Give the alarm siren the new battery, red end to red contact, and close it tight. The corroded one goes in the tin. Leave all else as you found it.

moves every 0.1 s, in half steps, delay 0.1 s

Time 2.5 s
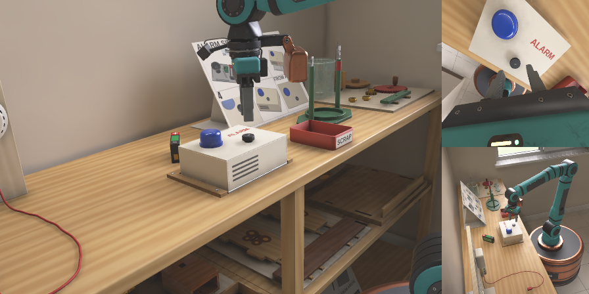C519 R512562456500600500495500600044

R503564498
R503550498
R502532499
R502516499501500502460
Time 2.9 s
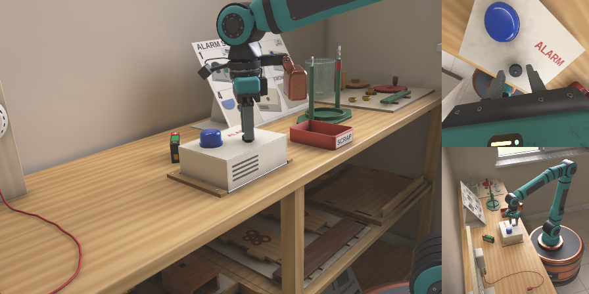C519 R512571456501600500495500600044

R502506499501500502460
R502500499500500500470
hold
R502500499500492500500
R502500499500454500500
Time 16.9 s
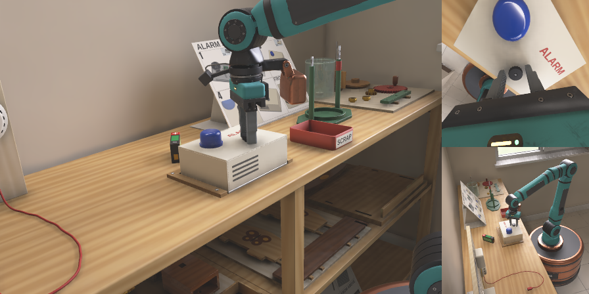C519 R512572455500600501488499599040

hold
hold
R503498500498498501500
R503498500498464501500
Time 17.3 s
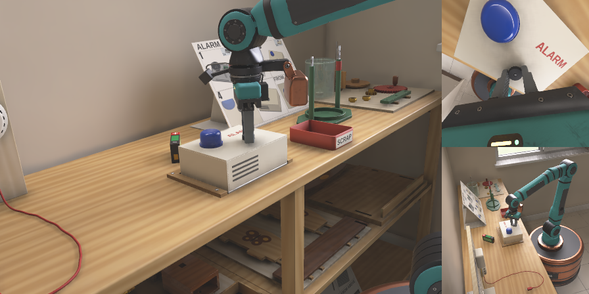C519 R512572455500600501495499600026

R503498500500418500500
R502498499500378500500
R502498499499354498500
R502498499499346498500
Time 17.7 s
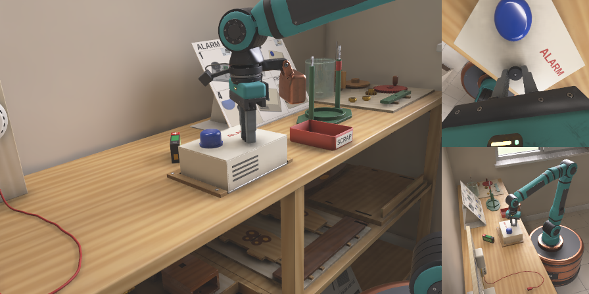C519 R512572455500600500458499591026

R503498500500342500500
R501498502500342500500
R501498502500342500500
R501498502500342500500
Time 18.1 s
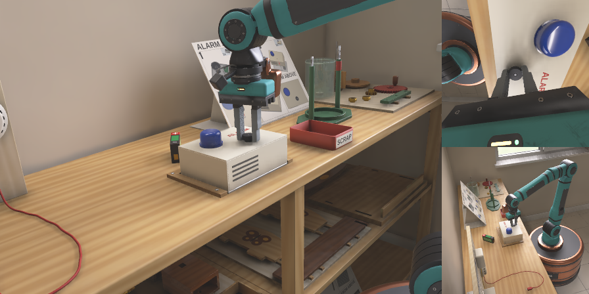C519 R512572455500600500405500532026

R501498502500342500500
R500498500500342500500
R502498499500342500500
R502498499500342500500
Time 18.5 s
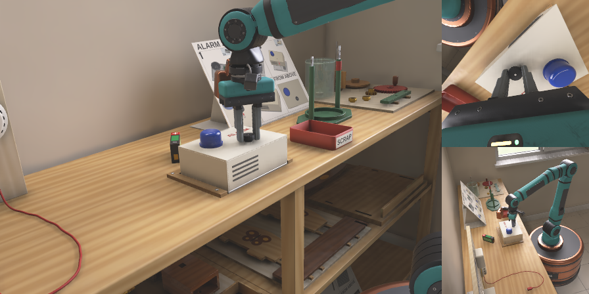C519 R512572455500600500411500453026

R500498500500342500500
R500498500500342500500
R500498500500342500500
R500498500500342500500
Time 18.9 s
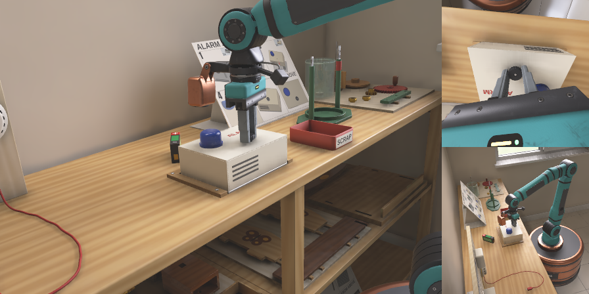C519 R512572456500600500473500404026

R500498500501342502500
R500498500501340502500
R500498500501340502500
R500498500501342502500
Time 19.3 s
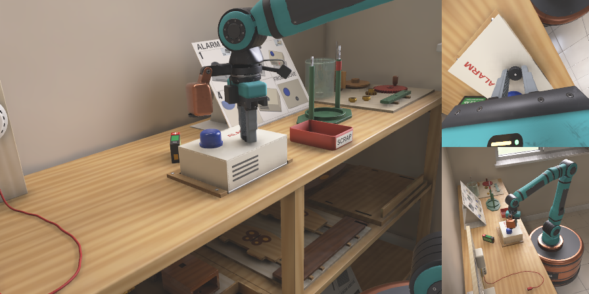C519 R512572456500600500552500414026

R502498499501342502500
R502498499501342502500
R502498499500342500500
R502498499500350500500
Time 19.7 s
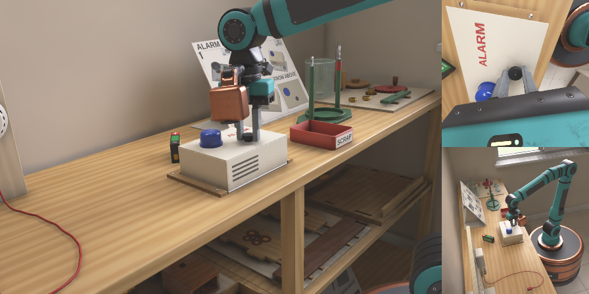C519 R512572456500600500598500479026

R502498499500364500500
R502498499500398500500
R502498499500436500514
hold
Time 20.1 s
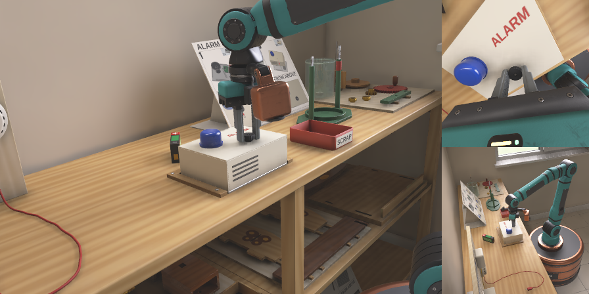C519 R512572456500600500590500544026

hold
hold
hold
hold
